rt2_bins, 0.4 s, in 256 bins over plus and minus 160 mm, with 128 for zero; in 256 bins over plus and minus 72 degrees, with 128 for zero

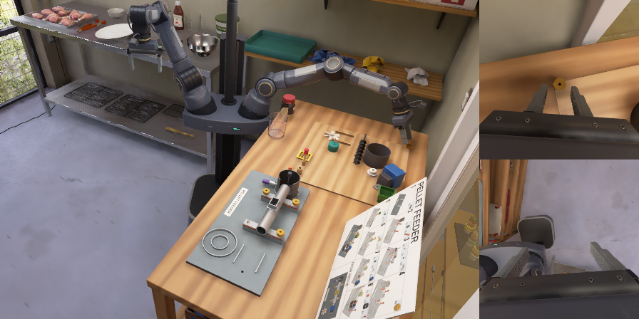R 298 -340 249, 0 0 -100, 0 -100 0, 110. L 387 830 49, 31 39 -87, 78 -62 0, 41. Base. Camera 1711 129 910, -78 -2 -62, -7 100 5

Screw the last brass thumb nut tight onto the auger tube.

0 128 128 128 128 128 128 0 131 131 120 128 128 127 159 128 128 128
